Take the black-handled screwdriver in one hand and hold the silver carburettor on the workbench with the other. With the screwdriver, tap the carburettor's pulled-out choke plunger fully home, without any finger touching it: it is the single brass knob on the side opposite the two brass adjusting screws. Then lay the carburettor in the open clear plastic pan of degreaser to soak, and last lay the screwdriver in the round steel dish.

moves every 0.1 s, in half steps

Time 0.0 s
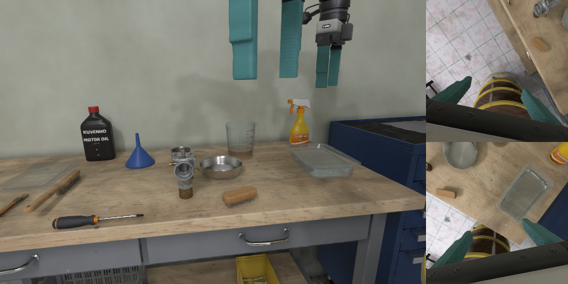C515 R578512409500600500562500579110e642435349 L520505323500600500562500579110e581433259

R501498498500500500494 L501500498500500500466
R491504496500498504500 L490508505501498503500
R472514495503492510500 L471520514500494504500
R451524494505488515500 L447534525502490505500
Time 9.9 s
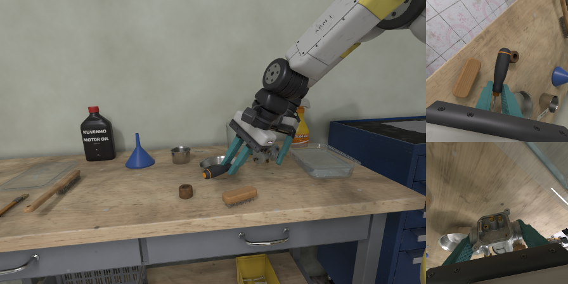C515 R543572432457583466573510433085e606469387 L510565397453585523446451569020e590457326

R503542497484518492500 L514518508502496501500
R500530496489512496500 L509512504
R500514496494506498500 L506504502
L504500500502500501500
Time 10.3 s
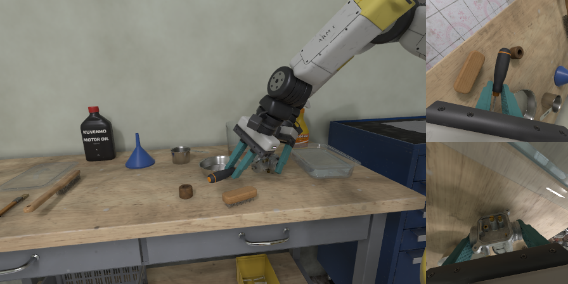C515 R543579432457582462566500425085e604475390 L512568399452585523445451567020e592459329

hold
hold
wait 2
L499496497
hold
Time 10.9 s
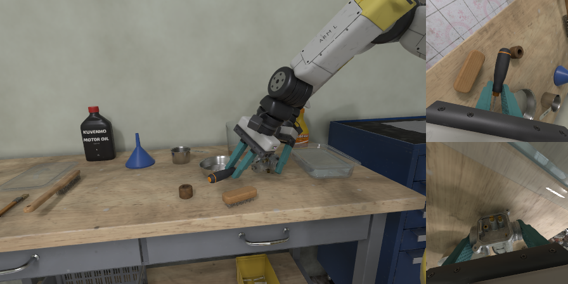C515 R543579432457582462566501425085e604475390 L512568399452584524445450567020e593459329

L499498497
hold
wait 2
L503504503
L507508509
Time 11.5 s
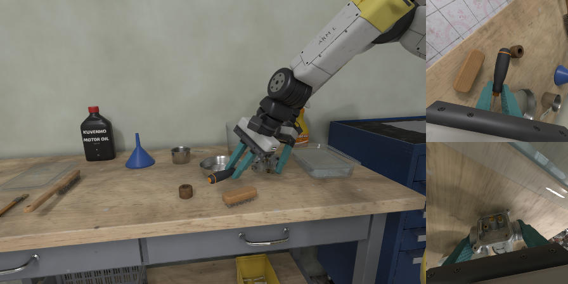C515 R543579432457582462567501425085e604475390 L513569400452585524445450567020e592459329

L514506514e497512512
L521500519
L526496521
L530496522
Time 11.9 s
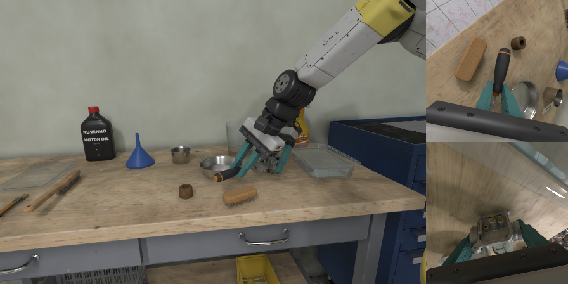C515 R543579432457582462567501425085e604475390 L517570405452585523445450567020e594461331

L518498514
L506498502
R500500496 L491498490
L480498479
